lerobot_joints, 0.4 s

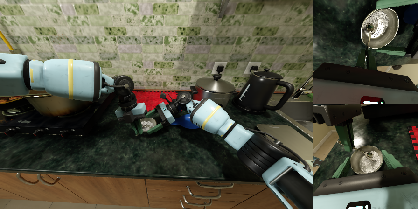R joints 100 12 -66 58 -58 74 -74, 575 62 41, -30 84 -46, 94 33 -1, 91. L joints 147 24 -124 91 -47 64 44, 517 94 55, -17 -23 -96, -4 -97 24, 7. Torso joints 357. Camera 219 4 414, 81 3 -58, 4 -100 0
{"right_j1.pos": 100.0, "right_j2.pos": 11.9, "right_j3.pos": -65.8, "right_j4.pos": 58.5, "right_j5.pos": -58.0, "right_j6.pos": 73.6, "right_j7.pos": -74.4, "right_grip.pos": 83, "left_j1.pos": 147.1, "left_j2.pos": 23.8, "left_j3.pos": -124.4, "left_j4.pos": 90.7, "left_j5.pos": -46.6, "left_j6.pos": 64.3, "left_j7.pos": 44.1, "left_grip.pos": 6, "t1.pos": 357.0}

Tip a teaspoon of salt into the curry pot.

{"right_j1.pos": 100.0, "right_j2.pos": 11.9, "right_j3.pos": -65.8, "right_j4.pos": 58.5, "right_j5.pos": -58.0, "right_j6.pos": 73.6, "right_j7.pos": -74.5, "right_grip.pos": 77, "left_j1.pos": 148.5, "left_j2.pos": 22.0, "left_j3.pos": -122.1, "left_j4.pos": 96.9, "left_j5.pos": -62.7, "left_j6.pos": 65.9, "left_j7.pos": 52.8, "left_grip.pos": 4, "t1.pos": 357.3}
